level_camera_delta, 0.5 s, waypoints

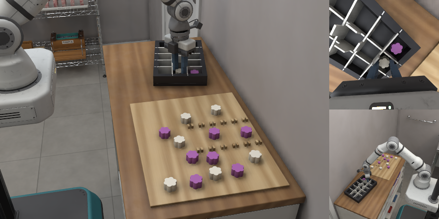R 49 672 1218, 1 100 -1, 71 -2 -71, 31. Base. Camera 723, -1 57 82, 100 1 0

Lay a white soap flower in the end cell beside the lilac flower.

R501502499501500502496 B500500500
